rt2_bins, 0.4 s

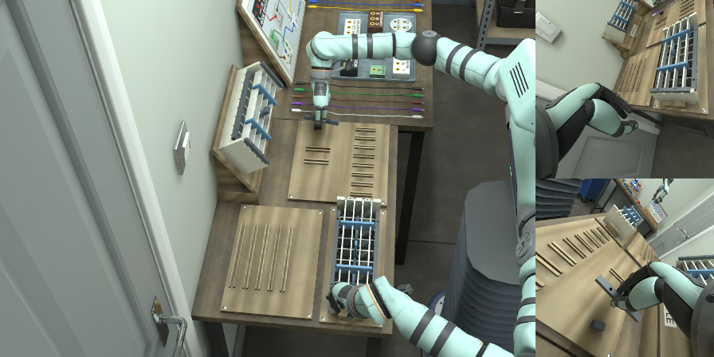R 589 -327 74, 1 5 -100, 3 100 5, 5, tips 14 27 106, 17 45 104, 4 45 103. L 480 347 188, 0 0 -100, -77 64 0, 14, tips 13 -26 104, 18 -53 106, 3 -53 106. Base. Camera 462 1104 1523, 13 -63 -76, -99 -14 -6

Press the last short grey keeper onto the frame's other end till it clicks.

0 106 176 160 128 129 130 255 128 128 128 128 128 128 128 128 128 128 128 128 128 128 128 210 128 128 128 128 128 128 128 128 128 128 128 128
